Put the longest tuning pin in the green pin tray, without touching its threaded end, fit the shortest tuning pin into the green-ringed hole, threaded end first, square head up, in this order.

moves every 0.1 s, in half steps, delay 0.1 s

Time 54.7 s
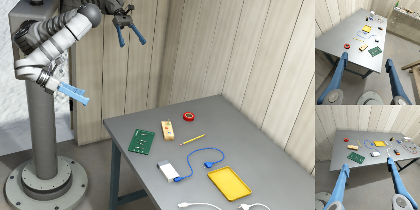C535 R449723572587548508526468409124e447649613 L493714690547555431422489438124e451711811

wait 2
R499500498498500501500
R497500495496500502500
R497500488492502502500
R494500483488502503500
R491498478483502506500
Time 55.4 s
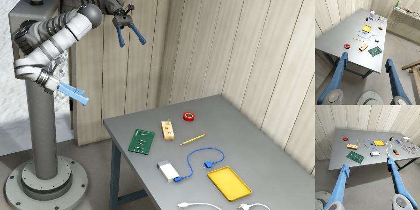C535 R449723570587549506526465410124e447650613 L493714690547555431422489438124e451711811

R490498474479502508500
R487496469475504508500
R487494464472504507500e523534511
R485490460467504509500
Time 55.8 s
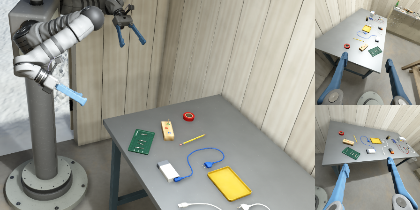C535 R447723566585553499526456414124e449652614 L493714690547555431422489438124e451711811

R485488456463502511500
R485482454460502513500
R486478453456500515500e529550519
R488472452452498516500e531558523
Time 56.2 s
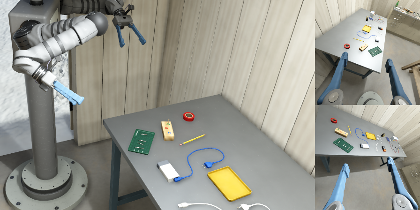C535 R444721560582556488528442423124e454659617 L493714690547555431422489438124e451711811

R492466455446496517500e531564523
R494460456442494519500e530568525
R501452460439492521500e529574528
R507444463435488522500e527580529
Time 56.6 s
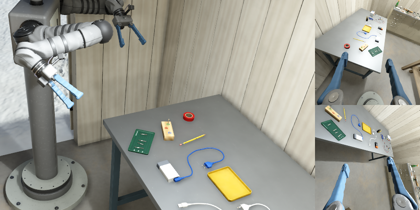C535 R443714551576558471538424447124e459669620 L493714690547555431422489438124e451711810

R515440471433484523500e526584530
R525434479430480525500e524590531
R538432491426476527500e519596535
R547432502425472529500e515602535
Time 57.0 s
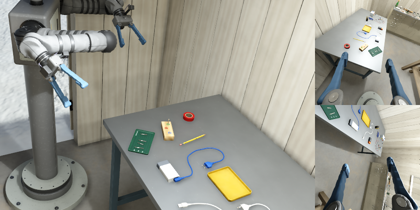C535 R445704546571555456553417483124e463682625 L493714690547555431422489438124e451711810

R555438513426470531500e509608533
R555452518432470535500e503612525
R543476515442476541500e496616511
R518504500455488549500
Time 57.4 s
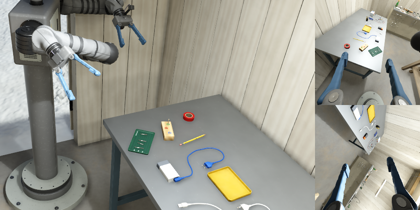C535 R454695548569548446568431525124e465699631 L493714690547555431422489438124e451711810

R485530478467502556500
R452544461476516560500
R427548451479528563500e453622434
R413542449481534567500e439624425
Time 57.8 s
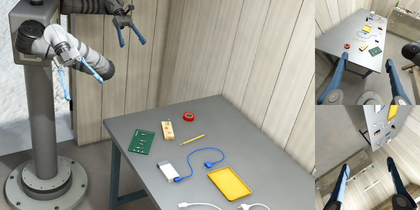C535 R451699545551557435586462534124e462719627 L493714690547555431422489438124e451711811

R405530450478538569500e429624421
R406514457476540569500e418614422
R407498465469540570500
R414482473466540572500
